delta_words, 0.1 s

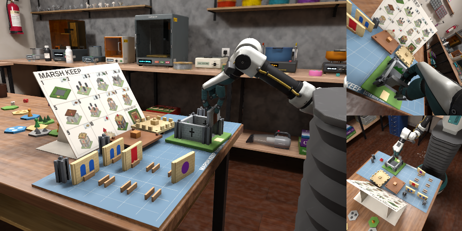R 139 224 875, 6 99 12, -86 -1 51, 7, tips 14 36 124, 23 58 125, 6 58 125, -10 43 56, -22 42 51. Base. Camera 357, 0 27 96, 100 0 0

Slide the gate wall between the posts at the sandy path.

R right 0 tipnear 1 tipleft 1 close 7t501513496i499494498m500492496r500500500l501500500 B500500500
